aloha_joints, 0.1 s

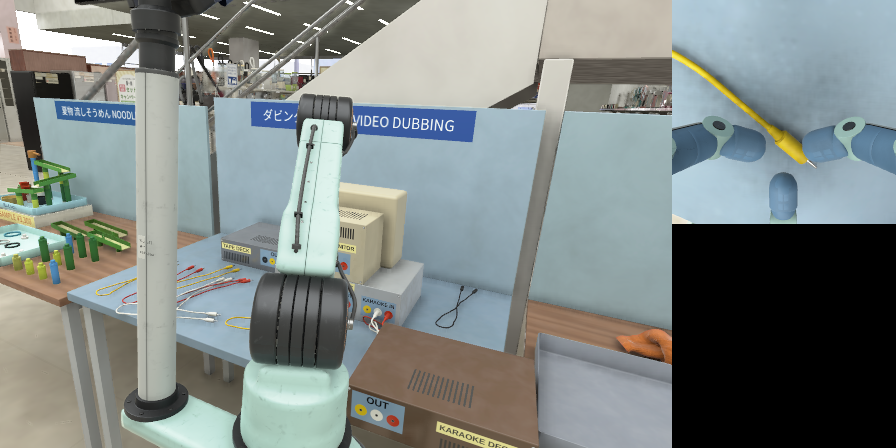R joints -25 39 116 -9 20 115, 379 186 18, 0 -1 -100, 13 -99 1, 26, tips 0 -21 133, 18 11 133, -18 10 133. Torso joints 295. Base. Camera -430 -239 622, 87 41 -29, 44 -90 4
[-0.433, 0.673, 2.024, -0.153, 0.351, 2.013, 0.18, 0.000, -0.021, 0.133, 0.018, 0.011, 0.133, -0.018, 0.010, 0.133, 0.295, 0.000, 0.000, 0.000]

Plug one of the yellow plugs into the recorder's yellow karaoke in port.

[-0.430, 0.707, 2.022, -0.144, 0.314, 1.995, 0.18, 0.000, -0.021, 0.133, 0.018, 0.010, 0.133, -0.018, 0.010, 0.133, 0.295, 0.000, 0.000, 0.000]
